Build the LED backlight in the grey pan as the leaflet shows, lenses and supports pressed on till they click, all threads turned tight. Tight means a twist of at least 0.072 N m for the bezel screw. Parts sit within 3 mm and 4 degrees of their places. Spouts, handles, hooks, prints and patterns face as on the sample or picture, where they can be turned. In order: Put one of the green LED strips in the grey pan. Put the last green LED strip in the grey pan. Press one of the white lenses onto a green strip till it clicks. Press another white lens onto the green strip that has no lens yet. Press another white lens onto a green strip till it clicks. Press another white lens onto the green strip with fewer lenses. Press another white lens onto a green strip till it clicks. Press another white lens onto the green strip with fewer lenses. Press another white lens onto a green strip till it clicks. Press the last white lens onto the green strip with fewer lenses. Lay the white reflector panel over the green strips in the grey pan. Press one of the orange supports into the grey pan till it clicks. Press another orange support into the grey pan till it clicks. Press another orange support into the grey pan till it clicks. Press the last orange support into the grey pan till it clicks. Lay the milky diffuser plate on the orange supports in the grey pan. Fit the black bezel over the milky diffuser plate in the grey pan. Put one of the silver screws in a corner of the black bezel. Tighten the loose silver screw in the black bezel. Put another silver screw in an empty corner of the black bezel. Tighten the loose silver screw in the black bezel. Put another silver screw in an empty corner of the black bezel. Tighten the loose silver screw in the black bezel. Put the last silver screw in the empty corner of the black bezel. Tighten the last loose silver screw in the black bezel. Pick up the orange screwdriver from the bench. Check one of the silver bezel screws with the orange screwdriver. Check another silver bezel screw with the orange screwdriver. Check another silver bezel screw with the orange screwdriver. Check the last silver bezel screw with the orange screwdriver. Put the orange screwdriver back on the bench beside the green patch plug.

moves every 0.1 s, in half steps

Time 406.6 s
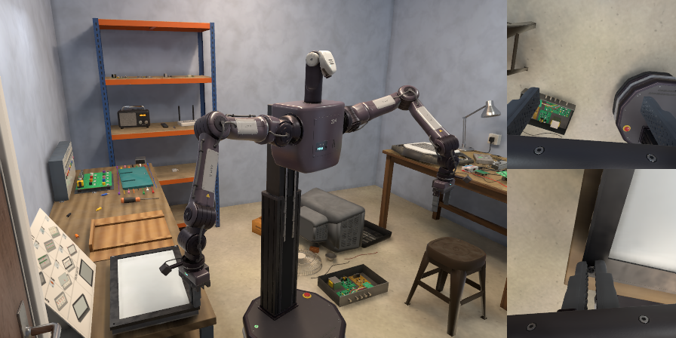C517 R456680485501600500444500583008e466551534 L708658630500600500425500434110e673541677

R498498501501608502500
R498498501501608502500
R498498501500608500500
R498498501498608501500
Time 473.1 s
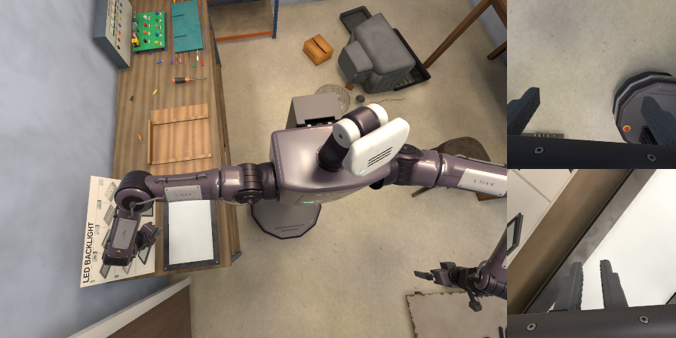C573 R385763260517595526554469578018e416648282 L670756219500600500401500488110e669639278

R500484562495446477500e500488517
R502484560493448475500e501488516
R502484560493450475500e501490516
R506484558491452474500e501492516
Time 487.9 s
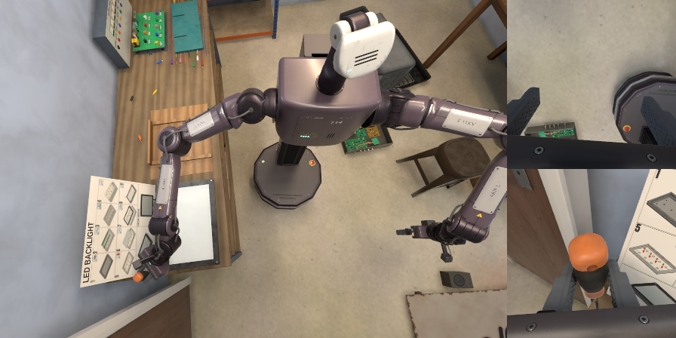C573 R385734215438556445434500575032e424682333 L659756256500600500400500504110e668639315

R513510506500498500500
R515512506
R513510506500498500500
R509510504
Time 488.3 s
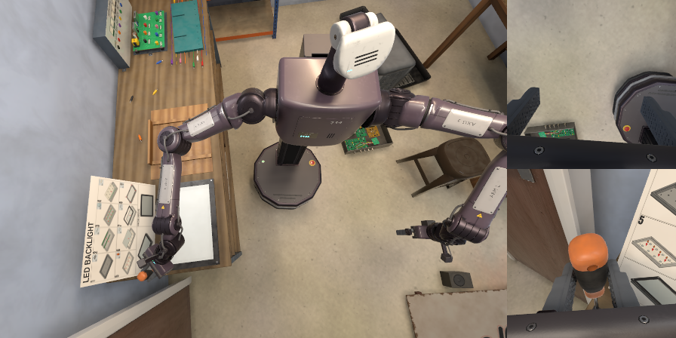C573 R388737216439556444433500574032e424682333 L659756256500600500400500504110e668639315

R503512502
R500512503
R500510503
R500508503500506500500
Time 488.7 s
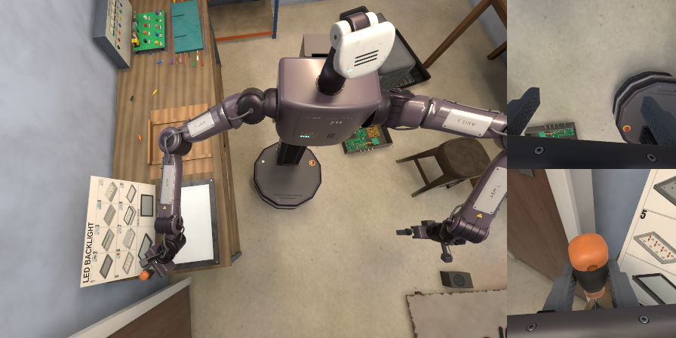C573 R388739216439556444432500574033e424683333 L659756256500600500400500504110e668639315

R500510503500512500500
R499512504500522500500
R498512503501530498500
R498512503501534498500
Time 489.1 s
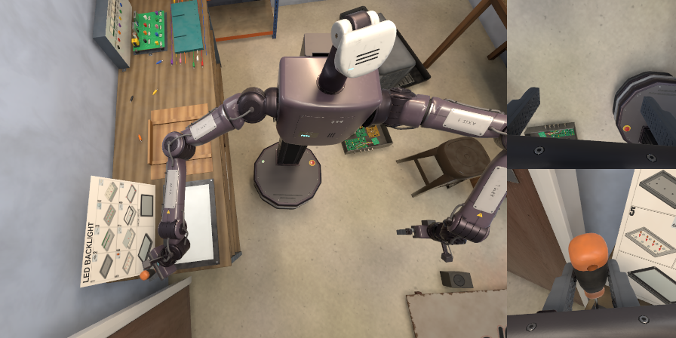C573 R388739216430555454445500583033e427686328 L660756256500600500400500504110e668639314

R498512503500534497500
R497512505500534497500
R497512505500534497500
R498512506500534497500
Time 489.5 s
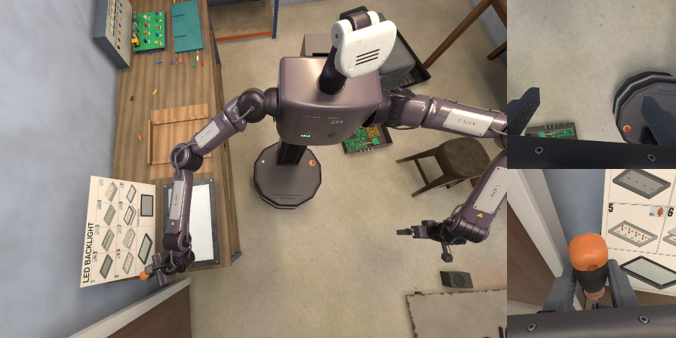C573 R388739217421555473468500595033e434691319 L660756256500600500400500504110e668639314

R499512504500534497500
R499512504500536497500
R499512504500532497500
R498508503500506497500
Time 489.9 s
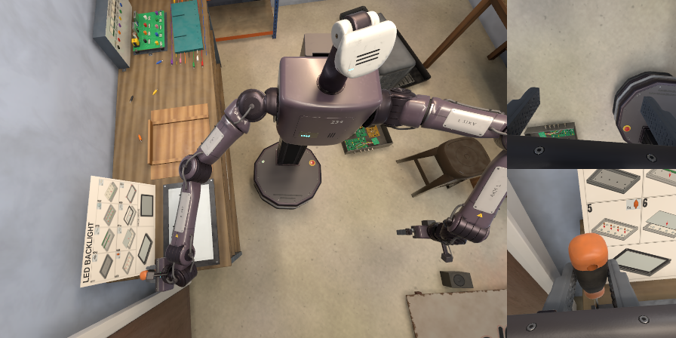C573 R388739217417555493491500600033e442691309 L660756256500600500400500504110e668639314

R499504502500480497500
R498496503500476497500
R497484505498486499500
R493472507500494500500
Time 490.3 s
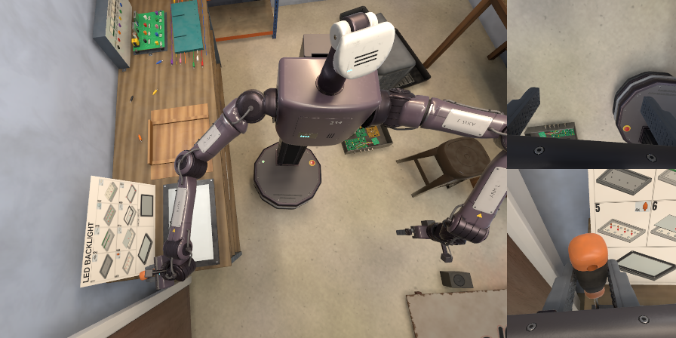C573 R387738217419556482479500598032e437691315 L659756256500600500400500504110e668639315

R493468510
R496478509
hold
hold
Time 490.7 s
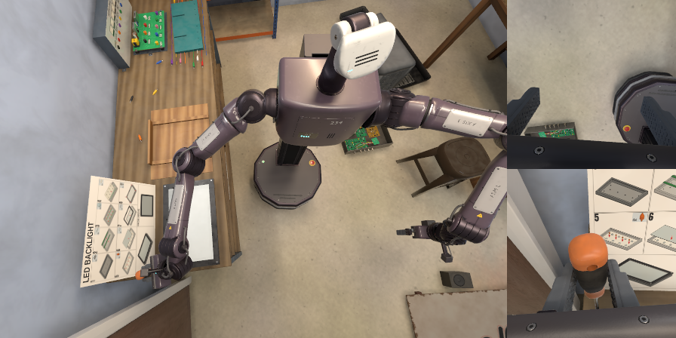C573 R387734218419556482478500598032e435691316 L659756256500600500400500504110e668639315

R499498502
hold
R503498502
R510498503501492498500
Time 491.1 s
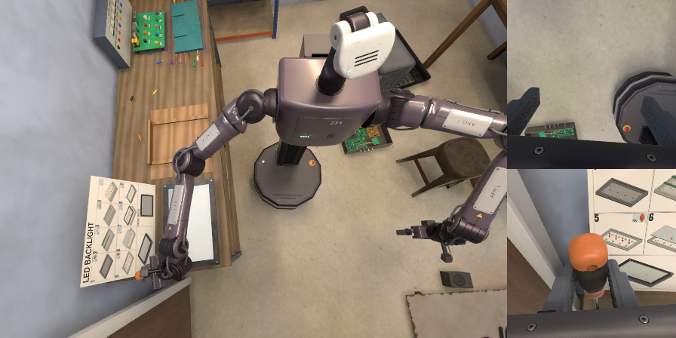C573 R386734218419556482478500598032e435691316 L659756256500600500400500504110e668639315

R519498504503484495500
R529500504506476492500
R538502502508470489500
R542500503509466487500
